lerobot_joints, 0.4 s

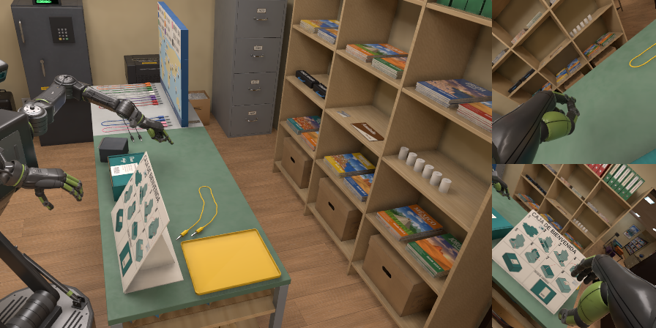R joints 90 63 -56 121 94 -69 17, 429 -159 1178, 18 18 -97, 68 68 26, 60, tips 15 9 125, 21 85 126, 4 84 126, -12 85 122, -27 87 109. L joints 79 107 -89 113 51 -48 57, 382 576 968, 14 9 -99, -84 -52 -17, 0, tips 33 -78 95, 28 -106 124, 5 -40 64, -10 -38 58, -22 -38 54. Torso joints 424. Base. Camera 1099 -950 1899, -16 84 -52, 97 24 7
{"right_j1.pos": 90.1, "right_j2.pos": 63.2, "right_j3.pos": -56.0, "right_j4.pos": 120.9, "right_j5.pos": 94.1, "right_j6.pos": -68.7, "right_j7.pos": 16.7, "right_grip.pos": 63, "right_thumb_x.pos": 15.0, "right_thumb_y.pos": 9.3, "right_thumb_z.pos": 124.7, "right_index_x.pos": 21.5, "right_index_y.pos": 84.6, "right_index_z.pos": 125.7, "right_middle_x.pos": 4.1, "right_middle_y.pos": 84.3, "right_middle_z.pos": 125.6, "right_ring_x.pos": -12.5, "right_ring_y.pos": 84.7, "right_ring_z.pos": 121.6, "right_little_x.pos": -27.5, "right_little_y.pos": 87.0, "right_little_z.pos": 109.3, "left_j1.pos": 79.2, "left_j2.pos": 106.6, "left_j3.pos": -89.2, "left_j4.pos": 113.3, "left_j5.pos": 50.6, "left_j6.pos": -47.6, "left_j7.pos": 57.1, "left_grip.pos": 0, "left_thumb_x.pos": 32.8, "left_thumb_y.pos": -78.3, "left_thumb_z.pos": 94.7, "left_index_x.pos": 28.4, "left_index_y.pos": -106.1, "left_index_z.pos": 124.1, "left_middle_x.pos": 5.1, "left_middle_y.pos": -40.1, "left_middle_z.pos": 63.6, "left_ring_x.pos": -9.5, "left_ring_y.pos": -37.8, "left_ring_z.pos": 58.5, "left_little_x.pos": -22.0, "left_little_y.pos": -37.6, "left_little_z.pos": 54.3, "t1.pos": 423.7, "forward.pos": 0.0, "left.pos": 0.0, "turn_left.pos": 0.0}

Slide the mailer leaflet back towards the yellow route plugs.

{"right_j1.pos": 90.1, "right_j2.pos": 63.1, "right_j3.pos": -56.0, "right_j4.pos": 120.9, "right_j5.pos": 94.1, "right_j6.pos": -68.7, "right_j7.pos": 16.6, "right_grip.pos": 63, "right_thumb_x.pos": 15.0, "right_thumb_y.pos": 8.7, "right_thumb_z.pos": 124.6, "right_index_x.pos": 20.9, "right_index_y.pos": 84.9, "right_index_z.pos": 126.0, "right_middle_x.pos": 4.1, "right_middle_y.pos": 84.5, "right_middle_z.pos": 125.6, "right_ring_x.pos": -12.5, "right_ring_y.pos": 84.4, "right_ring_z.pos": 121.9, "right_little_x.pos": -27.7, "right_little_y.pos": 86.9, "right_little_z.pos": 109.6, "left_j1.pos": 79.2, "left_j2.pos": 106.6, "left_j3.pos": -89.3, "left_j4.pos": 113.3, "left_j5.pos": 50.5, "left_j6.pos": -47.6, "left_j7.pos": 57.2, "left_grip.pos": 0, "left_thumb_x.pos": 33.3, "left_thumb_y.pos": -78.7, "left_thumb_z.pos": 94.3, "left_index_x.pos": 28.5, "left_index_y.pos": -110.1, "left_index_z.pos": 121.9, "left_middle_x.pos": 5.1, "left_middle_y.pos": -40.2, "left_middle_z.pos": 63.5, "left_ring_x.pos": -9.5, "left_ring_y.pos": -37.9, "left_ring_z.pos": 58.4, "left_little_x.pos": -21.8, "left_little_y.pos": -37.7, "left_little_z.pos": 54.3, "t1.pos": 423.6, "forward.pos": 3.7, "left.pos": 7.8, "turn_left.pos": -10.9}
